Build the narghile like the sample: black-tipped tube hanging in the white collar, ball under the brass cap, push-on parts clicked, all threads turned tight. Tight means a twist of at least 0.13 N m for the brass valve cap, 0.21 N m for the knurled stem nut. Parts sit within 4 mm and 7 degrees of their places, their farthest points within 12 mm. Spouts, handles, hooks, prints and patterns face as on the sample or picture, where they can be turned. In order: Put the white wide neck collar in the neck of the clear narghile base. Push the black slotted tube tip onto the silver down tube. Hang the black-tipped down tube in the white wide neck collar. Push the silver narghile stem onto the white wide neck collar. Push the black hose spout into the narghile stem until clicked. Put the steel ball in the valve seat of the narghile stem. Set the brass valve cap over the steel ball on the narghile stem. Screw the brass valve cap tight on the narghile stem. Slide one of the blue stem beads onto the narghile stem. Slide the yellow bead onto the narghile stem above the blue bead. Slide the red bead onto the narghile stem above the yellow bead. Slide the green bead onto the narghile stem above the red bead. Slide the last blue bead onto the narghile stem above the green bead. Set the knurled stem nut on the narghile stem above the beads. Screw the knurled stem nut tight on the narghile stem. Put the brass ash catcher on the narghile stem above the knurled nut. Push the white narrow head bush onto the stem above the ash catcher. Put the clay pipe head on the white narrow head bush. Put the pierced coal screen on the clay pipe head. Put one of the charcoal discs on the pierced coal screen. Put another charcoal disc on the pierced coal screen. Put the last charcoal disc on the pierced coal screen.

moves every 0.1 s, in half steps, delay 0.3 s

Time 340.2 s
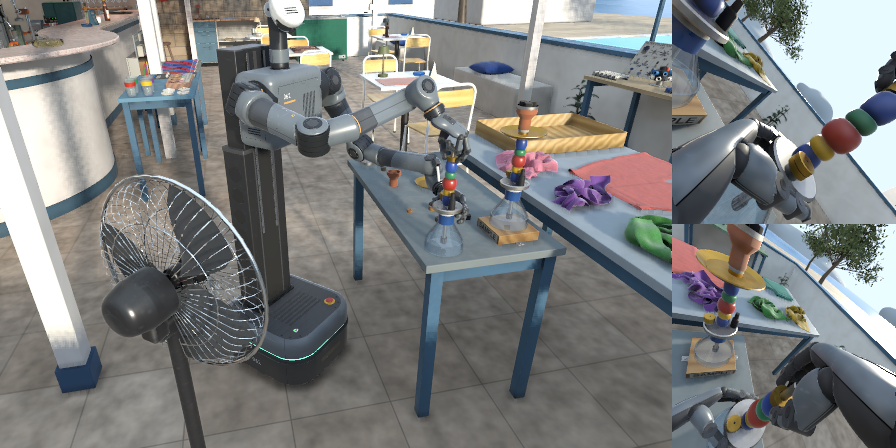C527 R588621592503600506590500455027t516523624i525567625m506566624r487541563e484598566 L586666595449509414414489550080t519499626i529395624m506412625r483403621e522651707

R504500498502400500500t501503500i500498500m500499500r500500504
R504500500502404500500t501507500i500495500m500495500
R502500502502412500500m500495500
R502500502502442498500t500501500i500495500m500495500
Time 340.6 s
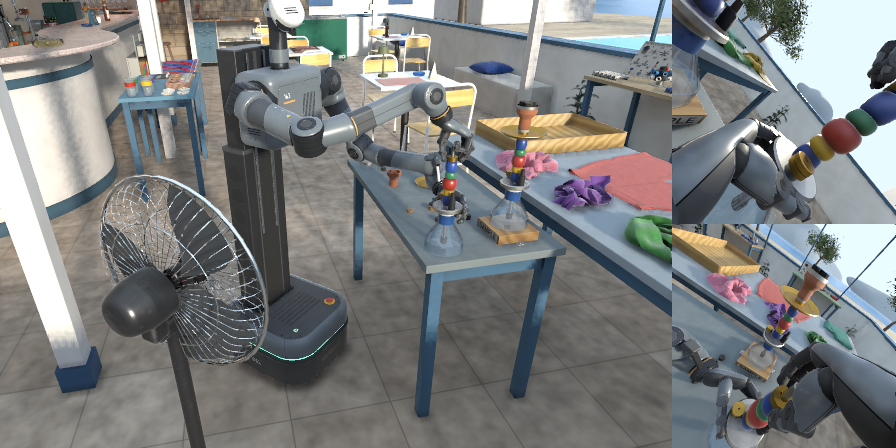C527 R588621593498600506596501527035t516519624i526571625m506572625r487541564e481597563 L586666595449509414414489550080t519499626i529395624m506412625r483403621e522651707

Rt500506499i500499500m500499500
R502500498498526500500t501515497i500496499m500496498r500500498
R502502496498564502500t502523493i499493497m500493496r500500497
R500502496498588502500t502526492i499491497m500492496e456522454
